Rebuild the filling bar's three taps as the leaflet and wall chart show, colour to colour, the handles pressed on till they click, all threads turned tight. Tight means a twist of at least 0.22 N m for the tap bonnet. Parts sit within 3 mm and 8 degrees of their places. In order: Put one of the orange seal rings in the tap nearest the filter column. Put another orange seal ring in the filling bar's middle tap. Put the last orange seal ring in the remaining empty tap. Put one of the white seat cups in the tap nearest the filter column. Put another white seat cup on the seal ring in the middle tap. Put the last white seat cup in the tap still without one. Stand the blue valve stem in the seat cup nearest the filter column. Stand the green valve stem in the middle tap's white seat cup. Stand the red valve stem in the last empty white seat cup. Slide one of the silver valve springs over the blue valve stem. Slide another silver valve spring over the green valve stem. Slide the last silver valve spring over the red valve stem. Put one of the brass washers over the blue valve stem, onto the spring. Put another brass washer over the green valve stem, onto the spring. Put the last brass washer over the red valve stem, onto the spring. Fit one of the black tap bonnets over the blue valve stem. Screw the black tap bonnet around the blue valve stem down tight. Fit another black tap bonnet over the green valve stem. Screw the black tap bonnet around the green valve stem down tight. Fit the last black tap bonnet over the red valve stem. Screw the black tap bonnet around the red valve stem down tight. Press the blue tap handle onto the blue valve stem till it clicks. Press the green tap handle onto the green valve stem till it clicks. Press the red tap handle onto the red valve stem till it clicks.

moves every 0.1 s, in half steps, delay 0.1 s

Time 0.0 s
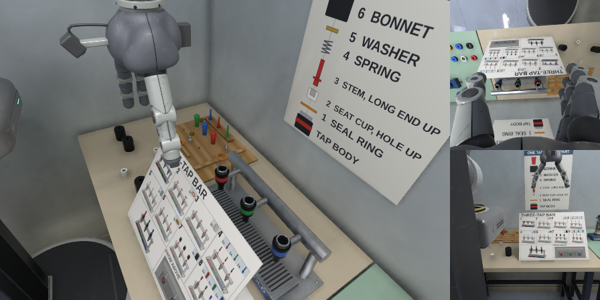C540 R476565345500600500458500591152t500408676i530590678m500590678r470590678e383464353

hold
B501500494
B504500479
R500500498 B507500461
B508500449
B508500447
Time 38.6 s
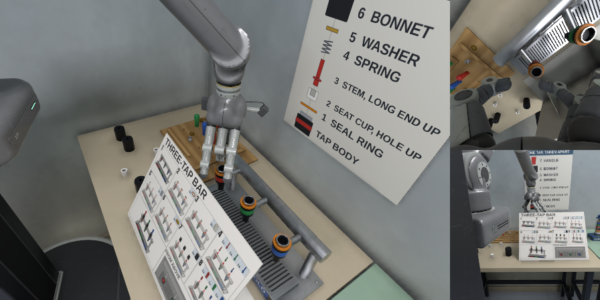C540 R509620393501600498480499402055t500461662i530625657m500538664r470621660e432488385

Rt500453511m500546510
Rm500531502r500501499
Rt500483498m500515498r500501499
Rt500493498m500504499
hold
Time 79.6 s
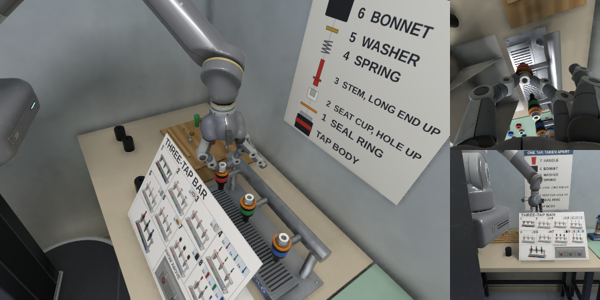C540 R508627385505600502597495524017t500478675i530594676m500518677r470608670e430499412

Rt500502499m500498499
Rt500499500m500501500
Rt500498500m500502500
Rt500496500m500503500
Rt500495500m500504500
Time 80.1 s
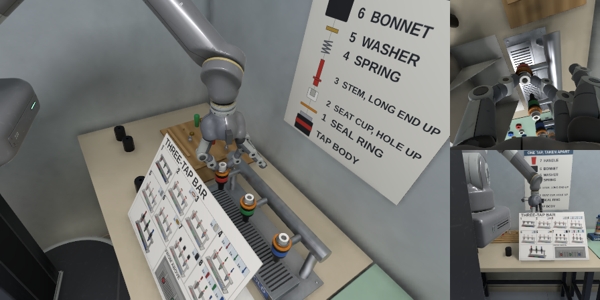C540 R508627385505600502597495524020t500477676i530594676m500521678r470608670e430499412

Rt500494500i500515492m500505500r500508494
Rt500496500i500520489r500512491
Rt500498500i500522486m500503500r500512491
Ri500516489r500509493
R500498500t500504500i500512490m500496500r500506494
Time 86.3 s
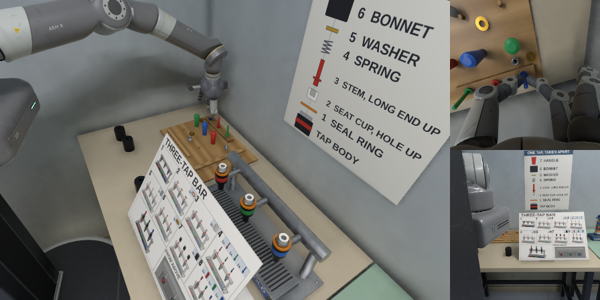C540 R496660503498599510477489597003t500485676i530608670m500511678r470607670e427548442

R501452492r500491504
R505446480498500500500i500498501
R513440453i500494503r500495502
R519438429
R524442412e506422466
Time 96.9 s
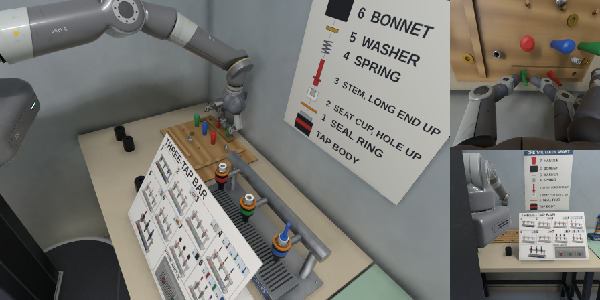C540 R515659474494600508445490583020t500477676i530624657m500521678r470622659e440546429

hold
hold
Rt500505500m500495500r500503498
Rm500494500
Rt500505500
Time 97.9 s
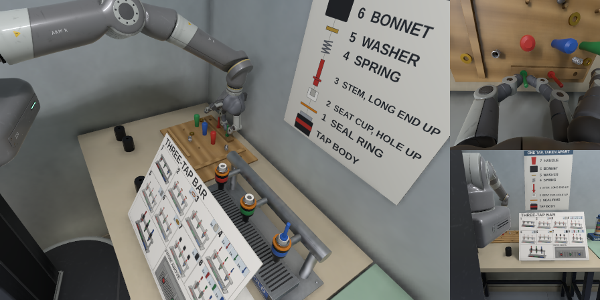C540 R516660474494600508445490583005t500485677i530624657m500512679r470625657e440546429

Rt500506497i500494505m500489495r500493506
Rt500508496i500493506m500487494r500493506
Ri500492506r500492506
Rt500508497i500492506r500492506
Ri500492506r500492506
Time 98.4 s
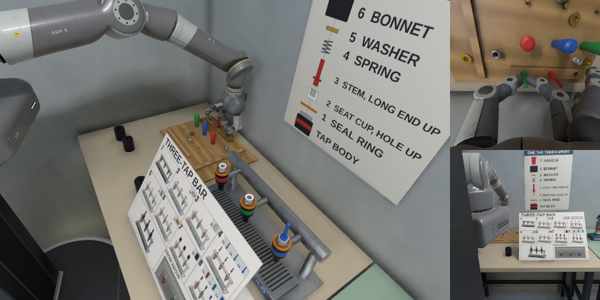C540 R515660474494600508445490583003t500485676i530616663m500511678r470616664e440546429

Ri500492505r500492505
Ri500492505r500492505
R500498500i500492505r500492505
R500484500i500492505r500492505
R500466498i500492504r500492505e502472494
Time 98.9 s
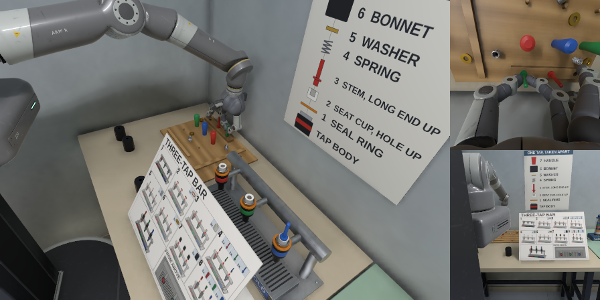C540 R515659474494600508445490583003t500485676i530605671m500511678r470604672e440546429

R500450494i500493503r500494503
R501442484
R503434460i500496502
R506430435r500498500
R506434417500500502500
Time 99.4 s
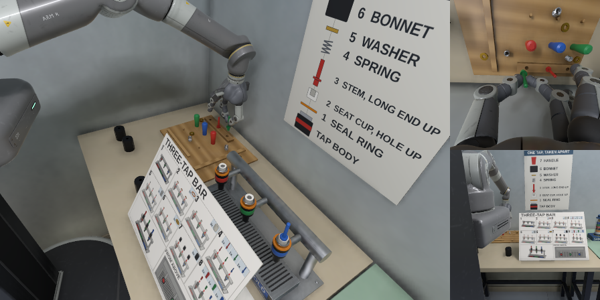C540 R516644467495600508445490583003t500485676i530596676m500511678r470597676e439533427

R508442407
R509450401
R509456401e503446456
R509460397e505452452
R509464397e503458454
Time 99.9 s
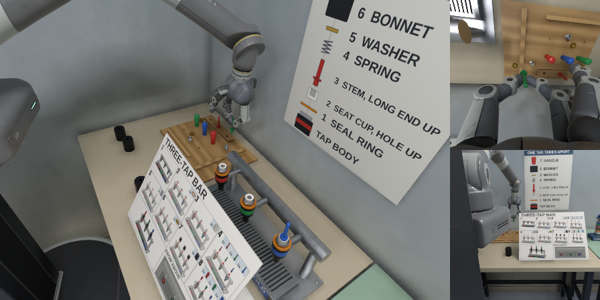C540 R518629441495599509445490583003t500485676i530594677m500511678r470595676e438514417

R509468397
R509468397
R509470395
R509472395
R509476395
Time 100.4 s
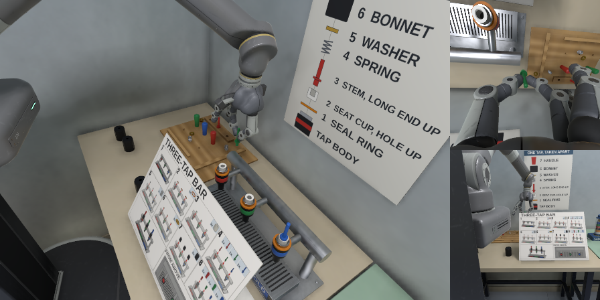C540 R521621412494599509445490583003t500485676i530594677m500511678r470595676e438504405

R509476395e509482451
R509478395e511484449
R509480393e511490451
R511482393e511496453
R509482395e511498453
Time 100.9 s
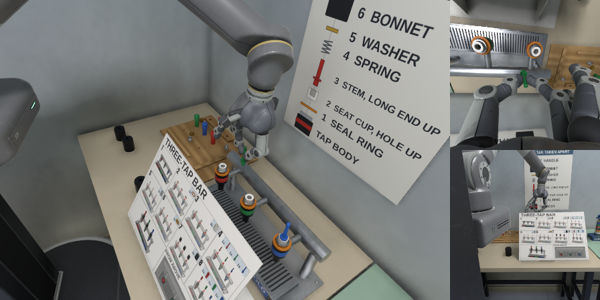C540 R523614383494599508445490583003t500485676i530594677m500511678r470595676e441499391

R509486399e511500455
R508490409e513504457
R505496431
R503500456
R501502480
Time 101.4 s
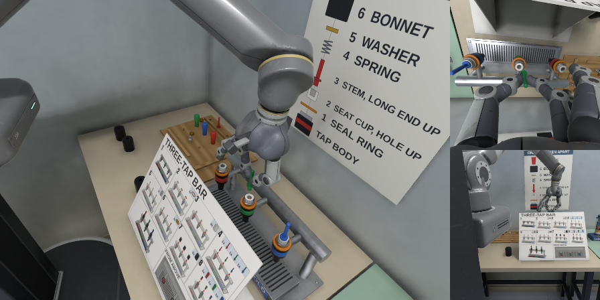C540 R525612359494599509445489583003t500485676i530594677m500511678r470595676e444500379

hold
hold
hold
hold
R500508500500500498500
R500514500
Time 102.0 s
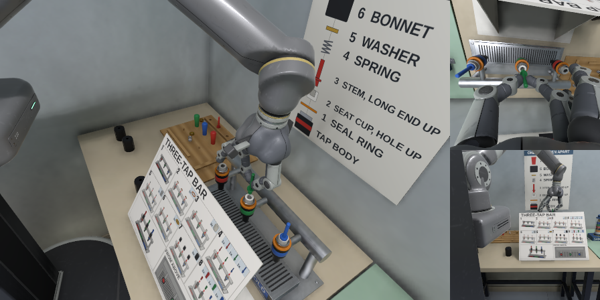C540 R525612357494599508445490583003t500485676i530594677m500511678r470595676e444500378

R498518500
R500518500
R500518500
R500516500
R500514500
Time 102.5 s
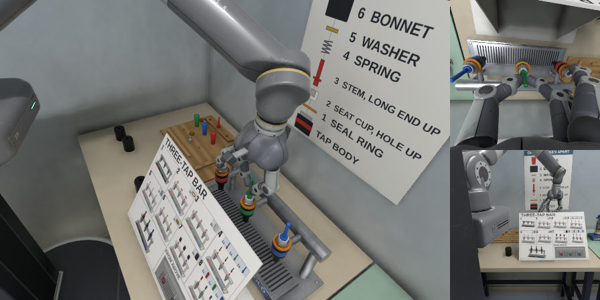C540 R525617357495600508445490583003t500485676i530594677m500511678r470595676e445502379

R500512500
hold
R500502500
hold
hold
Rt500504499m500494498
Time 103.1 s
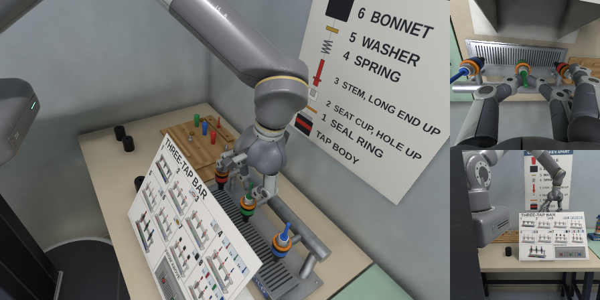C540 R525619357495600508445490583003t500485676i530594677m500511678r470595676e446503379

Rt500499500m500499500
Rt500499500m500501500
Rt500497500m500503500
Rt500496499m500504499
Rt500494499i500509496m500507499r500508496
Rt500496500i500517491m500505500r500516492
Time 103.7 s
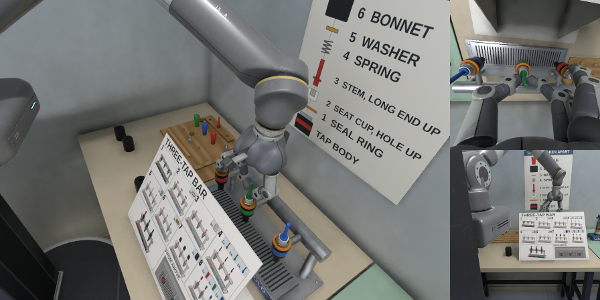C540 R525619357495600508445490583010t500482676i530594677m500515678r470595676e446503379

Ri500517490r500517491
R500490500t500498500i500516489m500502500r500519487
R500472500i500515489r500514489
R500458500t500499500i500512491r500510492
R500450500i500507494r500506495
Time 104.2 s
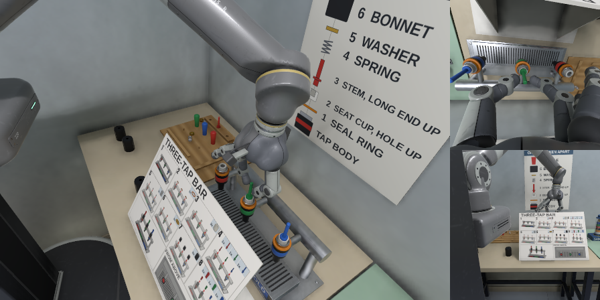C540 R525615357495600508445490583019t500478676i530620661m500520678r470620660e445502379

R497454512500500500500
R494464534i500501499
R490480561
R488496587i500501499
R485510601e483492539
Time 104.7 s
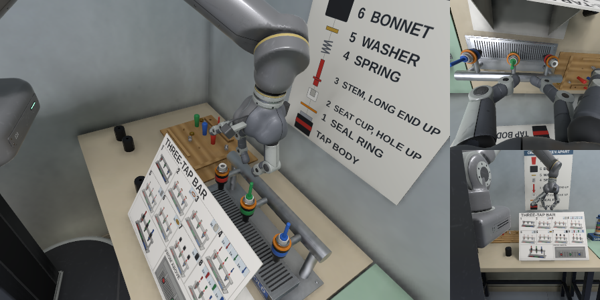C540 R524606367495600508445491583020t500477676i530624657m500520678r470624657e440496382

R485518603
R485522601
R485526603
R485528603
R485530601
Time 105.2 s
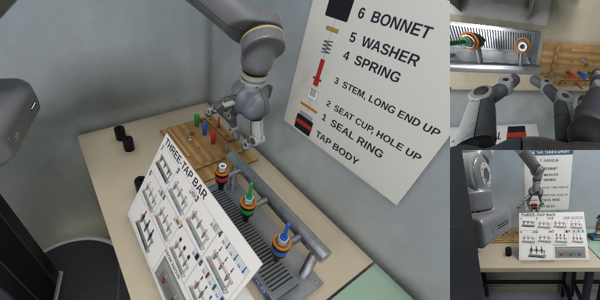C540 R519612396495600508445491583020t500477676i530625657m500520678r470624657e436496395

R485532601
R485532601e495518540
R485532601e497520538
R487532599
R485534599
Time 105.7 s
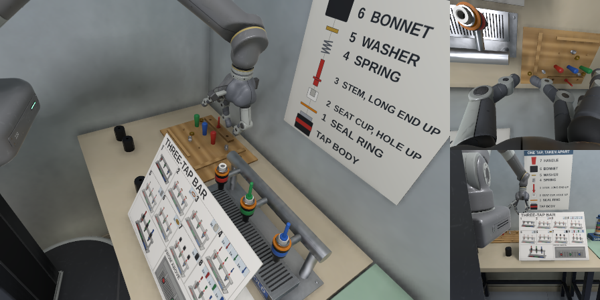C540 R515621425495600508445491583020t500477676i530625657m500520678r470624657e434501408

R485536599
R485536599
R487536597
R487536597
R485538599e501548538
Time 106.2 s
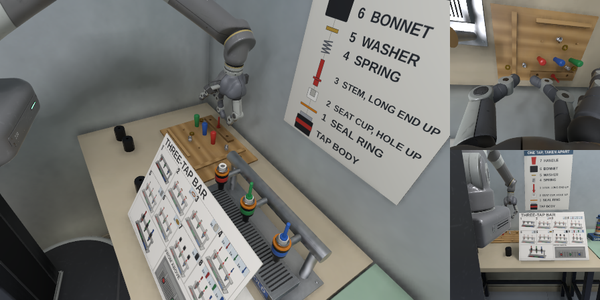C540 R511631452495600508445491583020t500477676i530625657m500520678r470624657e433511421

R485540599e502552534
R487540597
R486538593
R488538587
R489534571
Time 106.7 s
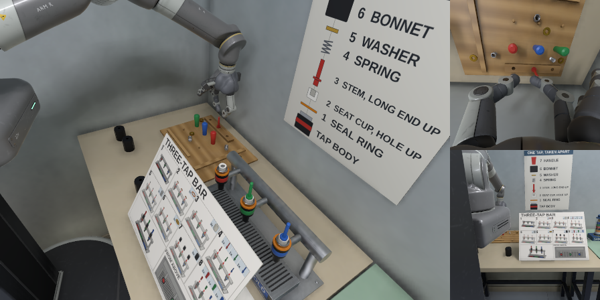C540 R507642479495600507445491583020t500477676i530625657m500520678r470624657e433527431

R493528549
R496516526502500500500
hold
R500500500
hold
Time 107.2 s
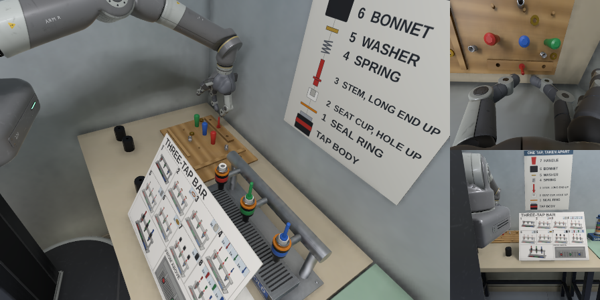C540 R506647489495600508445490583020t500477676i530625657m500520678r470624657e433538435

hold
hold
R500518498
R500538498
R500550498
R500548500
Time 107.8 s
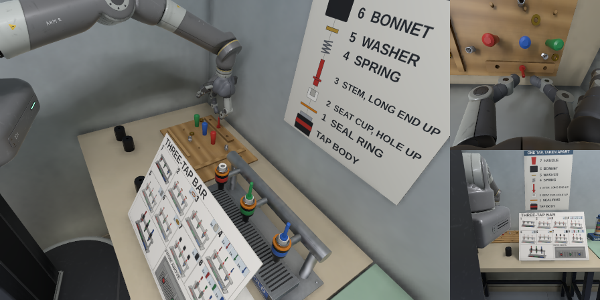C540 R506651488495600508445490583020t500477676i530625657m500520678r470624657e433541435

R500536500
R500524500
hold
R500502500
hold
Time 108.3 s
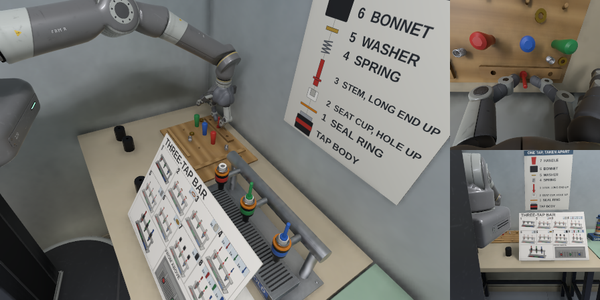C540 R506660488495600508445490583020t500477676i530625657m500520678r470624657e434548436

R500500500t500504500m500496500
hold
Rt500504500m500496500
Rt500504500m500496500
Rt500504500m500496500
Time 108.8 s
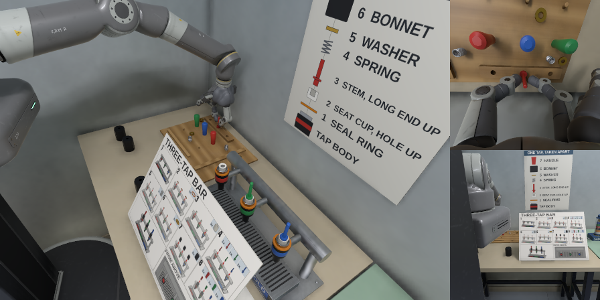C540 R506660489495600508445490583012t500481676i530625657m500516678r470624657e434548436

Rt500504500m500496500
Rt500504500m500496500
Rt500499500m500499500
Rt500502499i500499502m500496498r500499501
Rt500505498i500494505m500491496r500493506
Rt500508497i500493506m500489495
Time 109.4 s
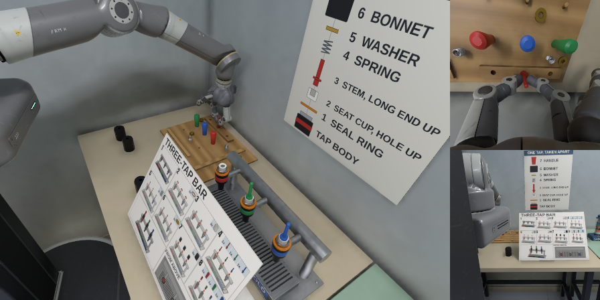C540 R506660489495600508445490583006t500484676i530625657m500513678r470624657e434547436

Ri500490508r500492506
Ri500493505r500492506
Ri500495503r500492506
Ri500498501r500492505
R500496500r500492505
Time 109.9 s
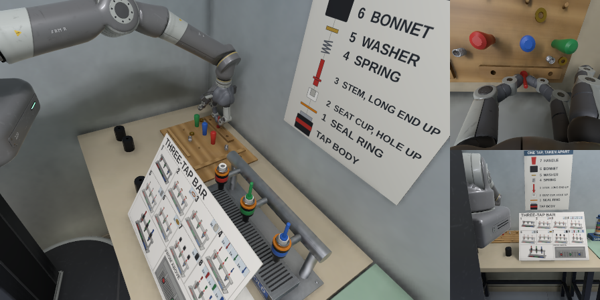C540 R506660489495600508445490583003t500485675i530607671m500512677r470613666e434548436

R500484500r500492505
R500468498i500505497r500492505
R499458488i500505497r500492505
R500454474e501446488
R502450448e499428480
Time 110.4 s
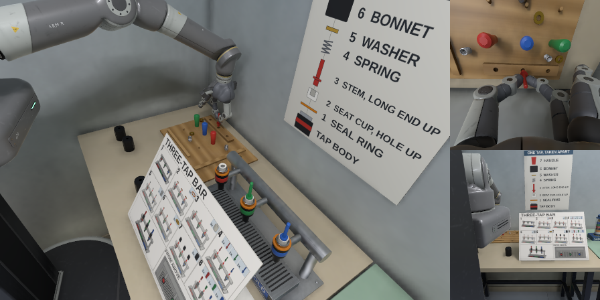C540 R506654488495600508445490583003t500485675i530606672m500512677r470601674e433542436

R503446424
R502444410
R502448406
R503452404
R503454404
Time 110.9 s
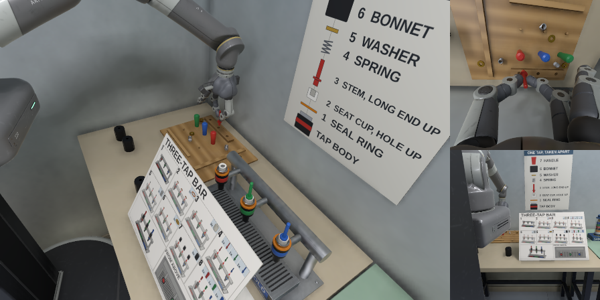C540 R506640467495600509445490583003t500485675i530608670m500512677r470598676e432520429

R503454402e499442454
R503456402e501446452
R503458400
R503460402
R503460402
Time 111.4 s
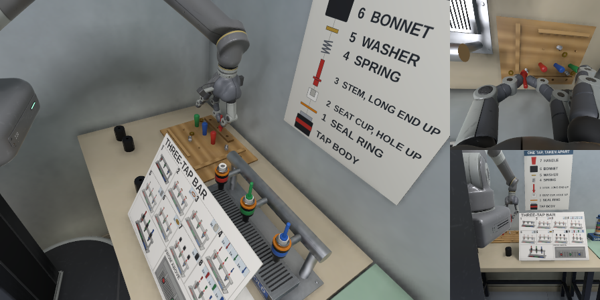C540 R507627440495600509445490583003t500485675i530608670m500512677r470598676e430503416

R503460400
R501464400
R503466398
R503466398e501474450
R503470400e501476450
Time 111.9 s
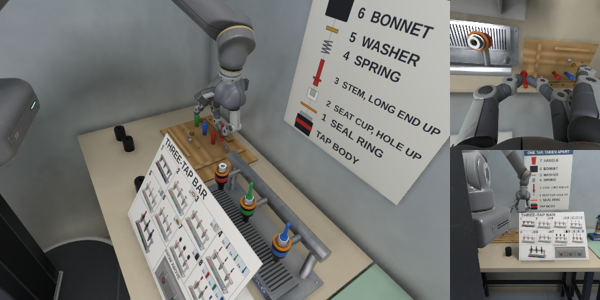C540 R508617412495600509445490583003t500485675i530608670m500512677r470598676e429493404

R501476402
R502482412
R502498436
R501508462
R501508484
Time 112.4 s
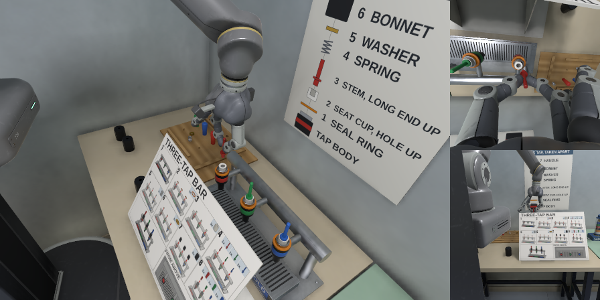C540 R508611387495599509445490583003t500485675i530608670m500512677r470598676e430489393

hold
hold
hold
hold
R498508500
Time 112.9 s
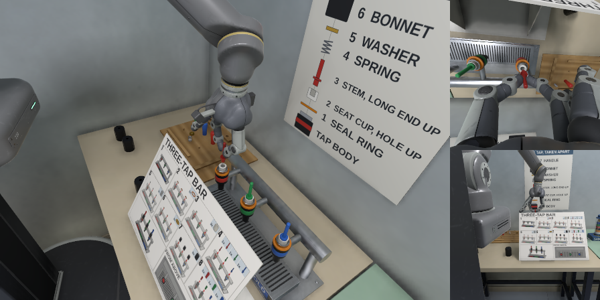C540 R509612385495600508445490583003t500485675i530608670m500512677r470598676e431489393

R496514498498500498500
R498518498
R500516500500500498500
R500516500
R498516500
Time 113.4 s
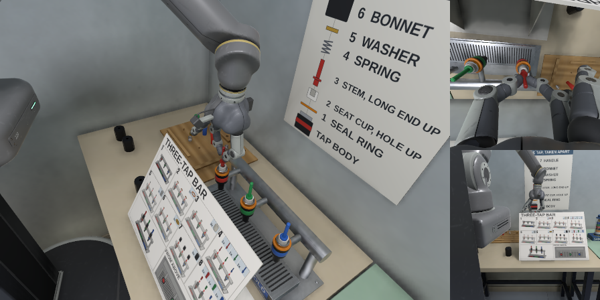C540 R508616385496600508445492583003t500485675i530608670m500512677r470598676e431490393

R498516500
R500514500
hold
hold
hold
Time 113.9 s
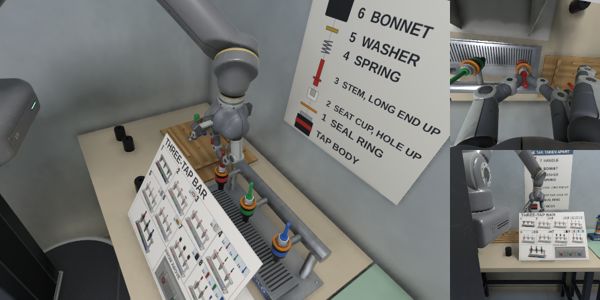C540 R508620385496600508445492583003t500485675i530608670m500512677r470598676e433492394

Rt500504499m500495499
Rt500499500m500499500
Rt500498500m500501500
Rt500497500m500502500
Rt500496500m500504500
Rt500496500m500504500
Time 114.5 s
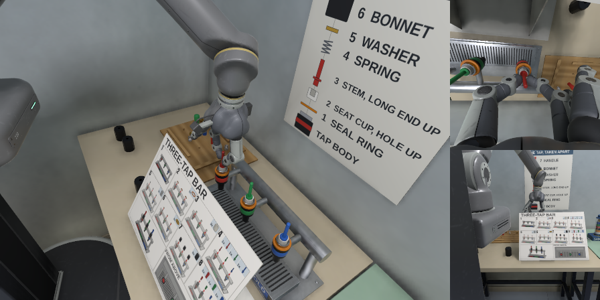C540 R508620385496600508445492583007t500483676i530608670m500513678r470598676e433492394

Ri500505496m500504500r500509495
Ri500507495m500503500r500515491
Rt500499500i500513490r500515491
Rt500499500m500502500r500513491
R500490500t500494500i500509493m500506500r500510492
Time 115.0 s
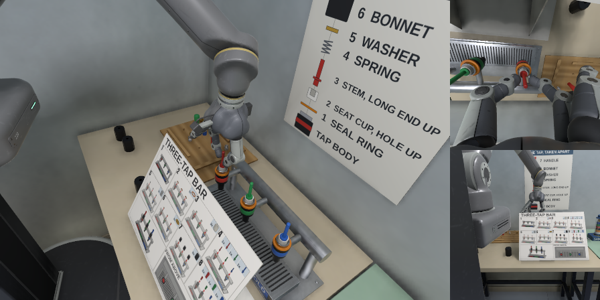C540 R508620385496600508445492583016t500479676i530613667m500518678r470611668e433492394

R500472500i500505496
R500458500i500504496r500505495
R500450500i500503497r500504496
R495454510i500503497
R488462531500498500500i500505496r500505496
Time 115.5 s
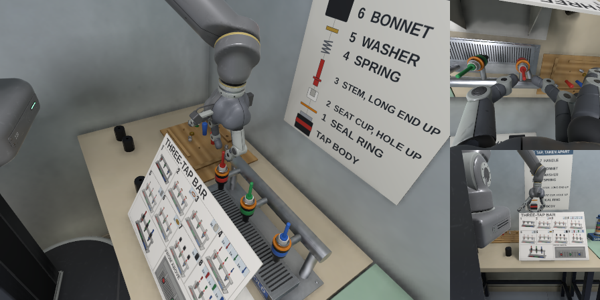C540 R508611385496600508445492583027t500474676i530621660m500524678r470616665e429488393

R478480556500494500500e475482512
R470502582500492500500e475490522
R464522593498492500500i500501499r500505496e480498535
R463532597498492500500r500505496
R464538595500488500500r500505496
